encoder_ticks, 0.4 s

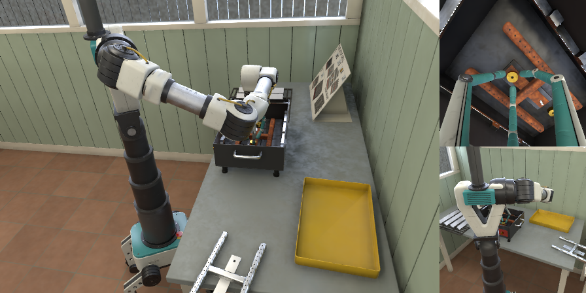R joints 61 33 -75 94 -114 90 161, 488 -73 104, 0 0 -100, 24 97 0, 36, tips 0 -25 200, 21 12 199, -21 12 200. Torso joints 456. Base. Camera 73 -1204 908, 19 80 -57, 95 -28 -9
2747,2429,1197,3113,752,3071,3879,36,0,-25,200,21,12,199,-21,12,200,456,0,0,2048

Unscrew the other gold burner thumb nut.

2732,2426,1191,3099,739,3053,3871,36,0,-25,200,21,12,199,-21,13,200,456,0,0,2048
